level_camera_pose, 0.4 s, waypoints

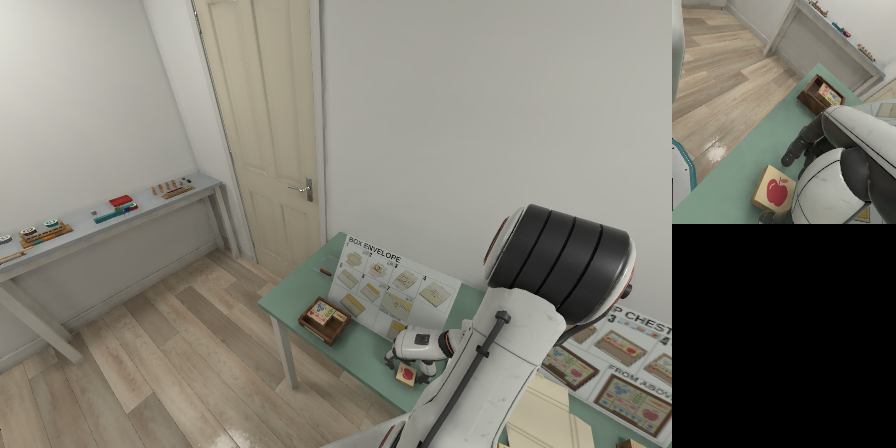R 216 811 361, 1 100 -1, -89 1 46, 43, tips 22 22 177, 22 112 178, 9 62 105, -14 57 94, -30 55 84. Base. Camera 845, 0 57 82, 100 0 0
R554703340501600499411501546043t500500500i500500500m500500500r500500500l500500500 B500500500

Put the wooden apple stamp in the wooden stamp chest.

R554704340501600500411501546043r500500499
